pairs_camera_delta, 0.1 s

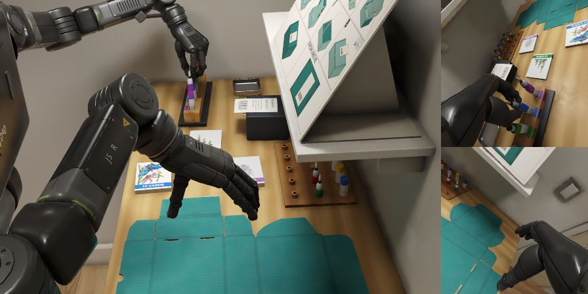R -14 92 869, 5 84 54, 99 -9 5, 96, tips 15 -12 123, 21 106 124, 4 106 125, -13 107 122, -28 104 102. L -82 -206 1588, 5 84 54, -71 -35 61, 8, tips 15 -35 124, 24 -57 125, 6 -60 124, -10 -43 56, -22 -42 51. Base. Camera 807, -5 -84 -54

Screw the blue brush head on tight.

R: position x=+0 y=+0 z=+0 thumb thumb_x=+0 thumb_y=+0 thumb_z=+0 | L: position x=+1 y=+0 z=+0 rotation rx=+0.9 ry=+16.4 rz=+10.5 grip=-8 thumb thumb_x=+0 thumb_y=+1 thumb_z=+0 index index_x=-1 index_y=+0 index_z=+0 middle middle_x=-1 middle_y=+0 middle_z=+0 ring ring_x=+0 ring_y=+0 ring_z=+0 little little_x=+0 little_y=+0 little_z=+0 | base forward=+0 left=+0 turn_left=+0.0
